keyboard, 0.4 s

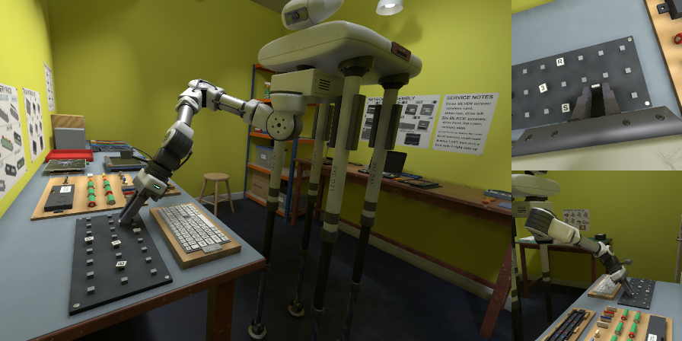R -309 260 550, -47 82 -33, -59 0 81, 21. Base. Camera 284, 2 21 98, 100 -8 0

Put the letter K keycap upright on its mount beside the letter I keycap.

> a9 r3 s7 i8 l11 x21
